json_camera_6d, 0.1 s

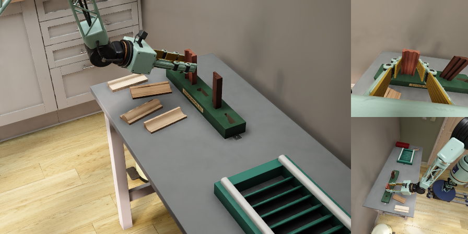R 36 -194 1656, 82 6 57, 45 53 -72, 55. Camera 968, -2 -80 -60
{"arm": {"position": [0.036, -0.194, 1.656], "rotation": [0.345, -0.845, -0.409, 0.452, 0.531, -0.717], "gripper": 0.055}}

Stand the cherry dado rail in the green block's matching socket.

{"arm": {"position": [0.037, -0.191, 1.657], "rotation": [0.352, -0.844, -0.405, 0.453, 0.532, -0.715], "gripper": 0.044}}
